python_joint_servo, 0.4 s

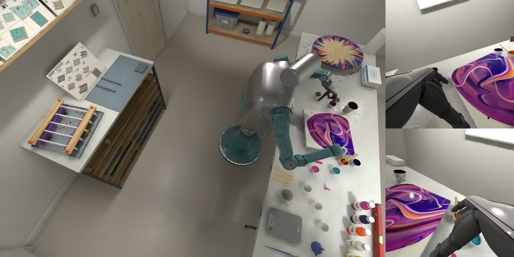R joints 32 34 -20 102 46 -69 34, 545 -207 154, -1 43 -90, 100 1 -1, 72, tips 15 -12 123, 15 106 124, 6 43 74. L joints 33 40 -25 103 49 -64 37, 541 219 153, -1 -42 -91, -100 0 1, 72, tips 15 12 123, 15 -105 124, 6 -43 74. Torso joints 322. Base. Camera -312 -871 1430, -12 43 -89, 98 22 -3
right.servo_j([0.554, 0.591, -0.347, 1.784, 0.797, -1.212, 0.588])
right.gripper.move(0.072)
right.move_thumb(0.015, -0.012, 0.123)
right.move_index(0.015, 0.106, 0.124)
right.move_middle(0.006, 0.043, 0.074)
left.servo_j([0.578, 0.705, -0.439, 1.792, 0.860, -1.124, 0.649])
left.gripper.move(0.072)
left.move_thumb(0.015, 0.012, 0.123)
left.move_index(0.015, -0.105, 0.124)
left.move_middle(0.006, -0.043, 0.074)
torso.move(0.322)
base.move(0.000, 0.000, 0.000)

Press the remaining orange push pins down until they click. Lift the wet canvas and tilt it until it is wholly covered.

right.servo_j([0.556, 0.490, -0.410, 1.543, 0.745, -1.022, 0.469])
left.servo_j([0.572, 0.591, -0.500, 1.561, 0.797, -0.952, 0.543])
left.move_thumb(0.015, 0.013, 0.123)
